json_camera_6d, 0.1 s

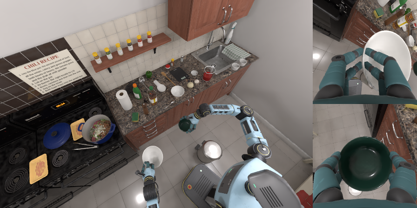R 243 175 1025, -45 62 64, -31 -78 54, 103, tips 20 -59 131, 19 61 131, -19 57 132, -19 -55 132. L -64 430 884, -14 -20 97, 50 -86 -10, 0, tips 19 6 130, 19 -8 130, -19 -10 130, -19 4 130. Base. Camera 1186, -7 -53 -85
{"right": {"position": [0.243, 0.175, 1.025], "rotation": [-0.838, -0.048, -0.543, -0.307, -0.783, 0.542], "gripper": 0.103, "thumb": [0.020, -0.059, 0.131], "index": [0.019, 0.061, 0.131], "middle": [-0.019, 0.057, 0.132], "ring": [-0.019, -0.055, 0.132]}, "left": {"position": [-0.064, 0.430, 0.884], "rotation": [-0.854, -0.471, -0.220, 0.500, -0.860, -0.100], "gripper": 0.000, "thumb": [0.019, 0.006, 0.130], "index": [0.019, -0.008, 0.130], "middle": [-0.019, -0.010, 0.130], "ring": [-0.019, 0.004, 0.130]}, "base": [0.000, 0.000, 0.000]}

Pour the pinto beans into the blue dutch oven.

{"right": {"position": [0.243, 0.175, 1.024], "rotation": [-0.838, -0.047, -0.543, -0.307, -0.783, 0.541], "gripper": 0.089, "thumb": [0.019, -0.026, 0.133], "index": [0.019, 0.008, 0.128], "middle": [-0.019, 0.007, 0.128], "ring": [-0.019, -0.007, 0.127]}, "left": {"position": [-0.063, 0.430, 0.883], "rotation": [-0.856, -0.467, -0.220, 0.497, -0.861, -0.108], "gripper": 0.000, "thumb": [0.019, -0.017, 0.115], "index": [0.018, 0.029, 0.098], "middle": [-0.020, 0.021, 0.109], "ring": [-0.020, -0.024, 0.112]}, "base": [-0.049, -0.016, -0.022]}
